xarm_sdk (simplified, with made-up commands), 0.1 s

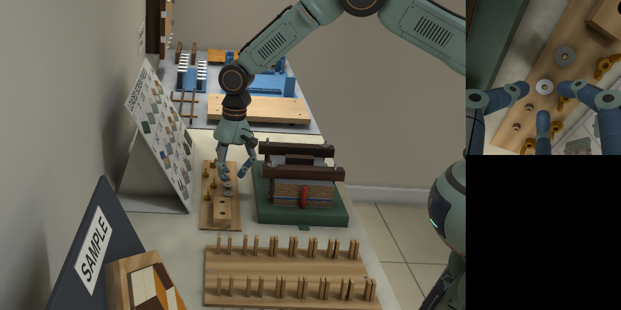R 589 -104 43, 0 0 -100, 99 14 0, 37, tips 0 -27 146, 23 13 146, -23 13 147. Base. Camera 471 1237 671, 8 -92 -40, -99 -11 7
arm.set_servo_cartesian([589.2, -104.3, 43.5, 179.8, 0.0, 98.0])
arm.set_gripper_position(222)
arm.move_thumb(0.0, -26.7, 146.3)
arm.move_index(22.8, 13.2, 146.3)
arm.move_middle(-23.2, 13.3, 146.8)
base.move(0.0, 0.0, 0.0)

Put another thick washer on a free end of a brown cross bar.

arm.set_servo_cartesian([590.3, -104.2, 19.7, 179.3, 0.0, 98.0])
arm.set_gripper_position(224)
arm.move_thumb(0.0, -26.5, 146.1)
arm.move_index(22.3, 13.0, 145.9)
arm.move_middle(-22.9, 13.3, 146.1)
